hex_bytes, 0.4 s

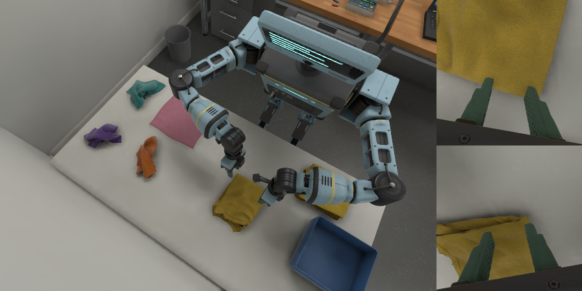R 73 1021 343, 7 97 -25, 59 16 79, 40. L 195 1024 231, -20 98 -4, 57 15 81, 40. Base. Camera 1898, 1 91 41, 100 -1 0

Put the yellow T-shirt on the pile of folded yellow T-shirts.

6A28989437E27F97ACA387C39A78A17EB8047BAA1E800800800
